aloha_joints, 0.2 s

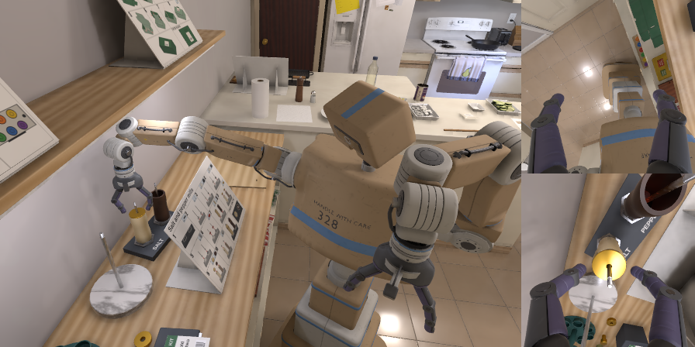R joints -50 137 -59 40 72 62 50, 337 -677 182, 0 0 -100, -70 71 0, 65, tips 0 -40 146, 0 41 147. L joints 163 -3 -146 79 -51 80 -107, 378 157 374, 0 0 -100, 0 -100 0, 126, tips 0 75 146, 0 -74 147. Torso joints 495. Base. Camera 800 150 902, -69 -46 -56, -55 83 1
[2.839, -0.059, -2.555, 1.374, -0.885, 1.402, -1.873, 1.00, 0.000, 0.075, 0.146, 0.000, -0.074, 0.147, -0.881, 2.388, -1.022, 0.694, 1.252, 1.075, 0.873, 0.51, 0.000, -0.040, 0.146, 0.000, 0.041, 0.147, 0.495, 0.000, 0.000, 0.000]

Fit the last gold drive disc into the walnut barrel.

[2.839, -0.058, -2.555, 1.374, -0.885, 1.401, -1.873, 1.00, 0.000, 0.075, 0.146, 0.000, -0.074, 0.147, -0.792, 2.372, -0.938, 0.670, 1.193, 1.235, 0.855, 0.53, 0.000, -0.042, 0.146, 0.000, 0.042, 0.146, 0.495, 0.000, 0.000, 0.000]
